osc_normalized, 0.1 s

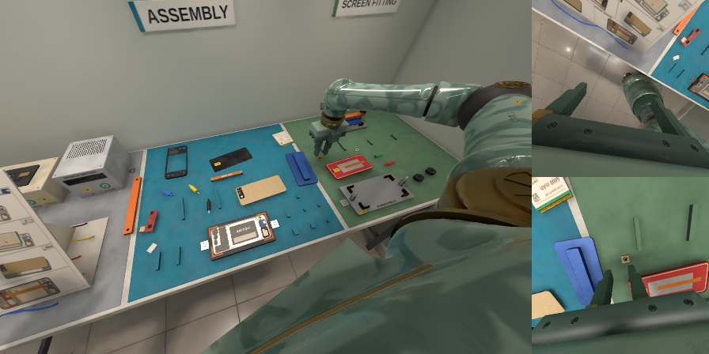R 439 -479 872, 0 1 -100, -27 -96 -1, 27. L 360 346 1099, 1 0 -100, 0 -100 0, 110. Base. Camera 145 -42 1328, 52 -35 -78, -55 -83 0

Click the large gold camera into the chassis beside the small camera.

[0.011, -0.026, -0.049, 0.000, 0.000, 0.000, 0.51, 0.000, 0.000, 0.000, 0.000, 0.000, 0.000, -1.00, 0.000, 0.000, 0.000]
